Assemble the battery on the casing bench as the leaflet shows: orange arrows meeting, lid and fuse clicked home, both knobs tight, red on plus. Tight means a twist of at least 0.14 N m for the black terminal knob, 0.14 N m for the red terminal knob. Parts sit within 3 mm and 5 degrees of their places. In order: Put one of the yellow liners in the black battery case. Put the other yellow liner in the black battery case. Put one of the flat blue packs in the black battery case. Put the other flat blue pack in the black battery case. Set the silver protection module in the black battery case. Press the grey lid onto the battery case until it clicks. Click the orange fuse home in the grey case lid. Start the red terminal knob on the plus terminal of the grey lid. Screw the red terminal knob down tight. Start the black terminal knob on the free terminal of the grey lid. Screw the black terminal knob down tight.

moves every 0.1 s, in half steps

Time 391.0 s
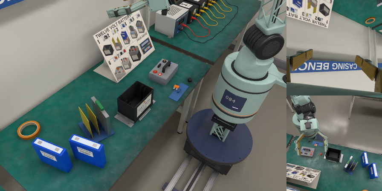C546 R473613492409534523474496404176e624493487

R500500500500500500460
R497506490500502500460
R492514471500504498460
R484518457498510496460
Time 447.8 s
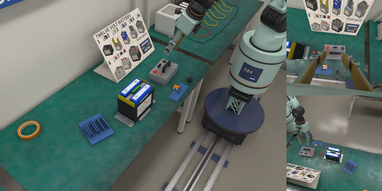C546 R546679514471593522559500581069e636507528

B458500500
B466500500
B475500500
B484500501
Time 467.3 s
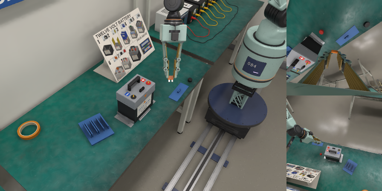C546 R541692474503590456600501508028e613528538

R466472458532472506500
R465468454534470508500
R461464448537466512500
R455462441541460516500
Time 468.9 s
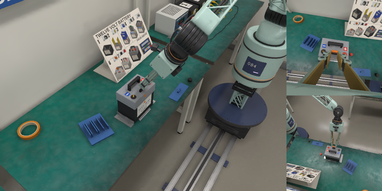C546 R508677439461587529559499581028e619550487

R500502502
hold
hold
hold
R500502500
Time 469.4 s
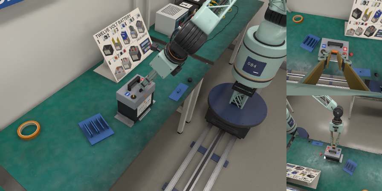C546 R508677440461587529559499581028e618550487

hold
hold
hold
R502506500
R504514500500498502500
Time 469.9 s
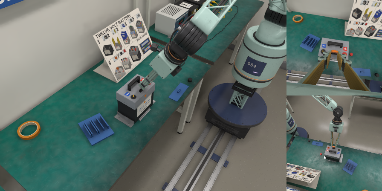C546 R508678440461587529559499581028e618551487

R502520500
R500520500
R500522500
R500526500
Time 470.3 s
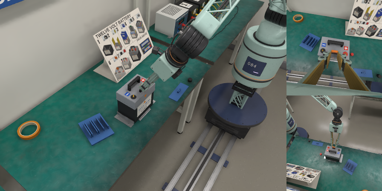C546 R509681440459587529558500581028e618551486

R500528500
R498530500
hold
hold
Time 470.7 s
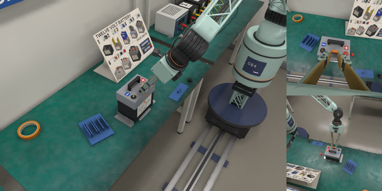C546 R509683439459586530558500581028e618552485

R500514502
R500510500
R500508500
hold
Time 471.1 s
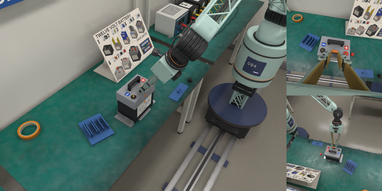C546 R509683439459586529558500581028e618552485

hold
R500504500
R500500500
hold
hold
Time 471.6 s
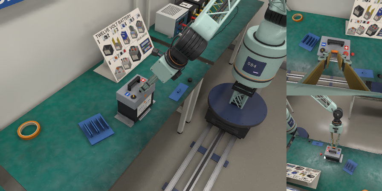C546 R509683440460587529558500581028e618552486

R500500500
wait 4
R500498498
hold
hold
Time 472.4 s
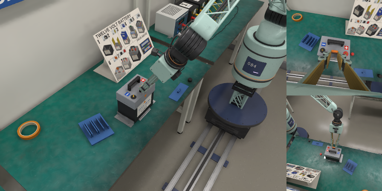C546 R509683439460587529558500581028e618552486

R500498500500500500512
hold
hold
hold
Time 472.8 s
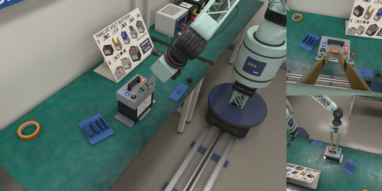C546 R509682439460587529558500581040e618552486

R500490500
R500470500
R503454512498492498506
R510450537498480496500
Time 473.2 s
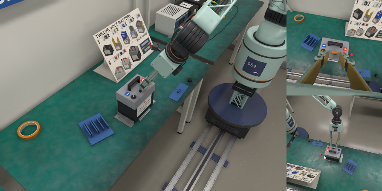C546 R509676441460587527555499584046e619549488

R513462561496466492500
R514482569495454488500
R510502569495448484500
R511508557495448484500
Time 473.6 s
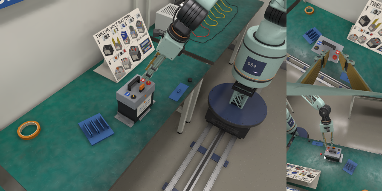C546 R512673455460591511524499597046e624534504

R507510546495450486500
R506512542497454486500
R506514540499458486500
R506516538501458488500
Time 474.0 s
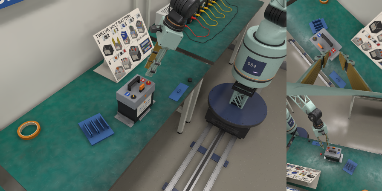C546 R513676463467594497491500600046e623528516

R508514538503458488500
R508516538503458488500
R508522538503458488500
R508526540505456488500
